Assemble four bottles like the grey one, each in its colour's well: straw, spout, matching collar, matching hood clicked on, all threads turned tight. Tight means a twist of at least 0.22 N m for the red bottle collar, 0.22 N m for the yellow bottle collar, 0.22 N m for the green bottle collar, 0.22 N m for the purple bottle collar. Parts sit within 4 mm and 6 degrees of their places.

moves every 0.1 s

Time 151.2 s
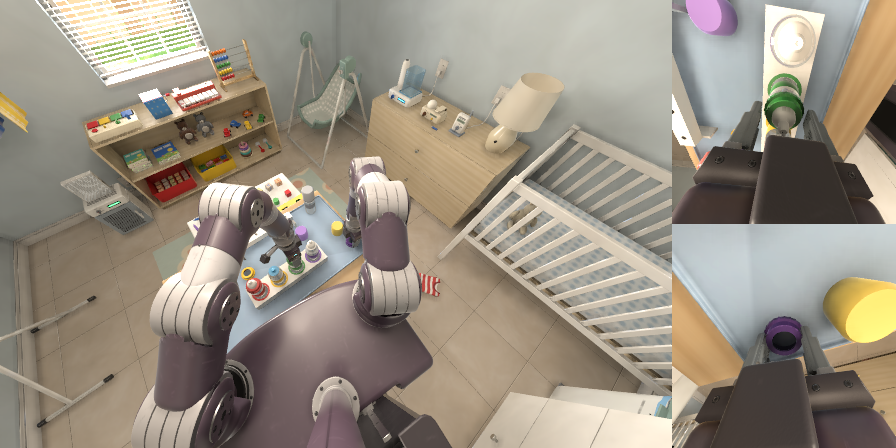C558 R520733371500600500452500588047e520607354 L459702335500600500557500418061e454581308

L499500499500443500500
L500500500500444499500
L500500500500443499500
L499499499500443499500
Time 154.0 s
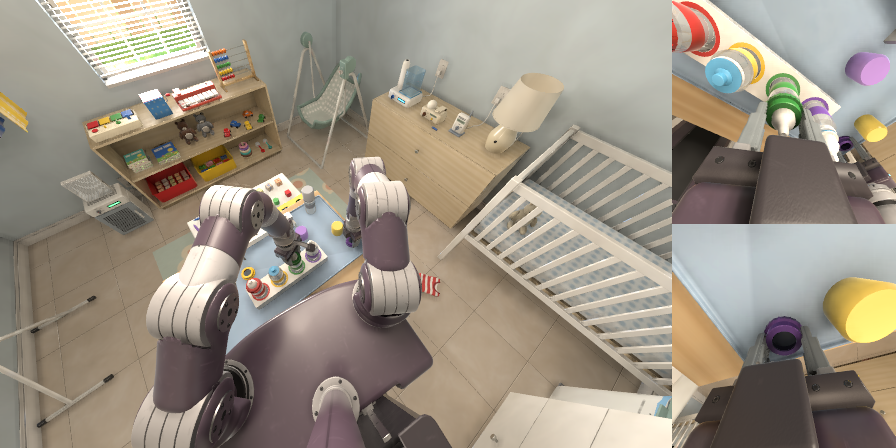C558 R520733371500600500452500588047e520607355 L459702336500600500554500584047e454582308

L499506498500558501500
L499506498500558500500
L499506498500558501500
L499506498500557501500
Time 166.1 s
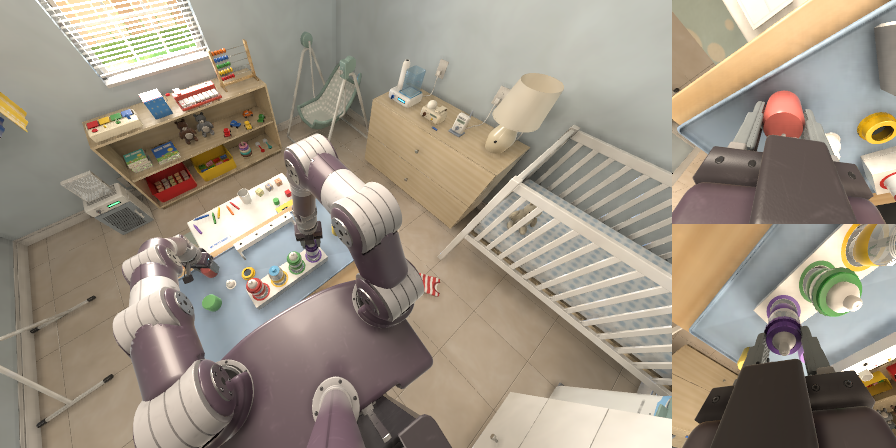C558 R476701351500600500401500486047e488577334 L367729334500600501600500498053e396622296

hold
L500499499
hold
hold
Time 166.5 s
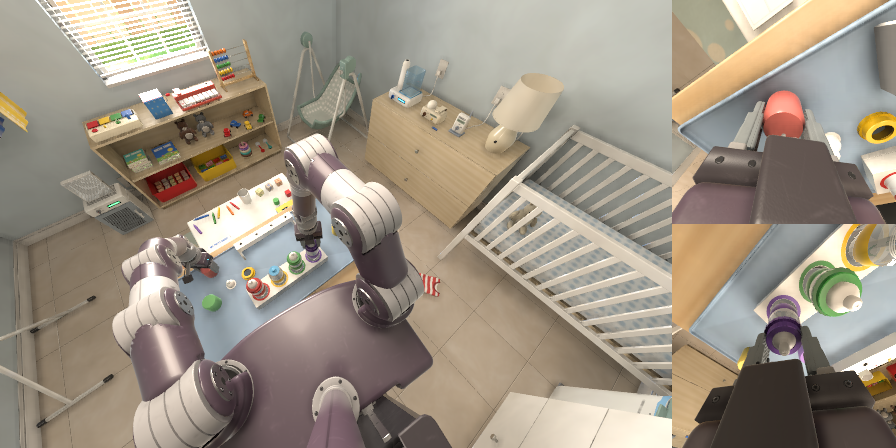C558 R476701351500600500401500486047e488577334 L367729334500600501600500497053e396622296

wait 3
L499500500
hold
L500500500
hold
hold
L499500500
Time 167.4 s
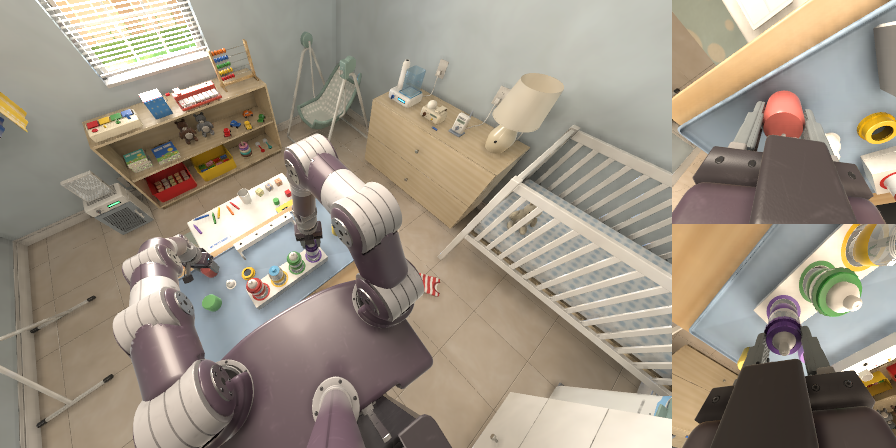C558 R476701351500600500401500486047e488577334 L367729335500600501600500497053e396622296

R500502499 L499499500
R500500499 L501491499
R500499499 L505481497
R500498499 L514471494
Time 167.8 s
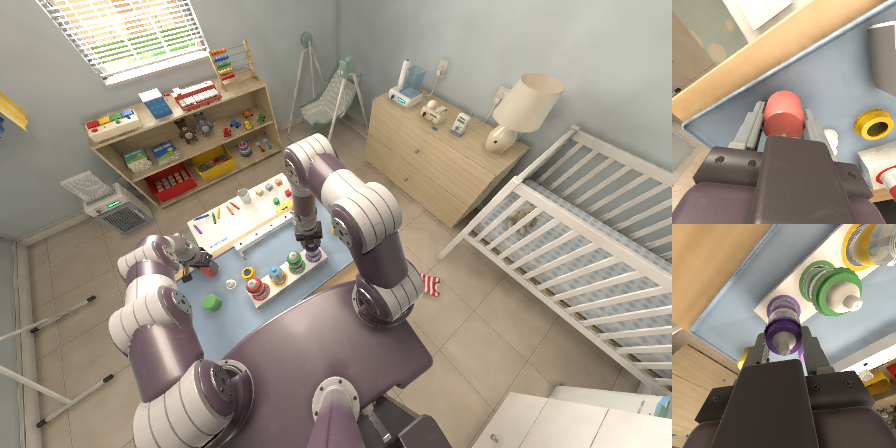C558 R476701351500600500401500486047e488577334 L368725334500600501600500497053e396617297

L524465489
R499500499 L532463486
R499502498 L537464484
R499502499 L539467483
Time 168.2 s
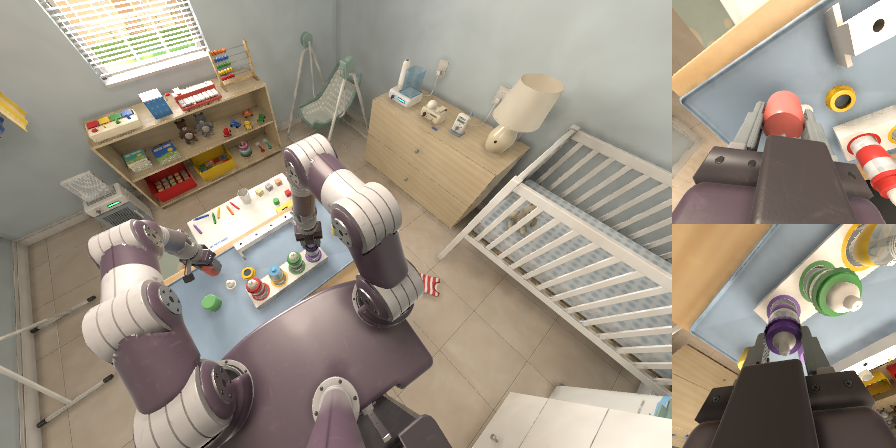C558 R476701351500600500401500486047e488577334 L380711329499600501600501498053e401595298

R500502499 L540468482
L542469482
L542470482
L542470482
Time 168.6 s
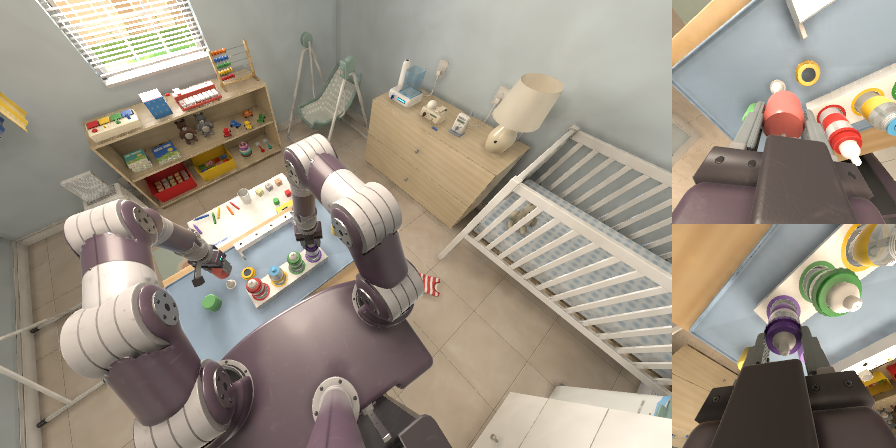C558 R476701351500600500401500486047e488577334 L395699323499600501600501498053e411577296

L542471482
L544472481
L544474482
Re500502499 L541478483e527474492
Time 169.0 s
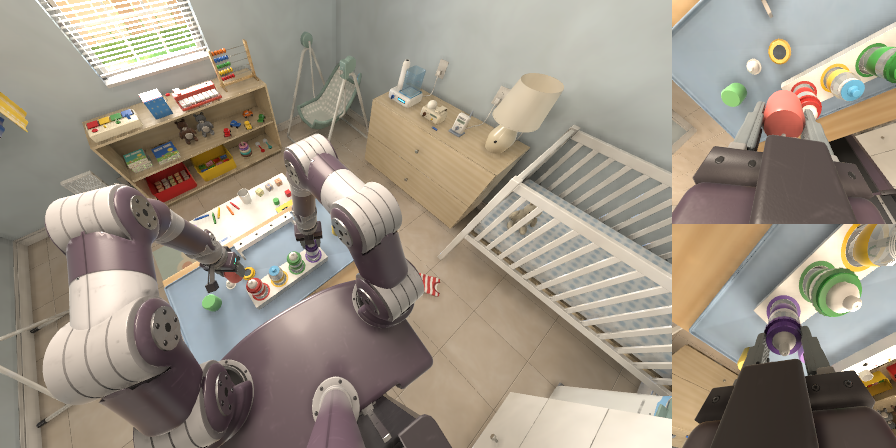C558 R476701351500600500401500486047e488577334 L415685314499600501600501498053e424563291

L535485485
L525497489
L514507493
L505507497
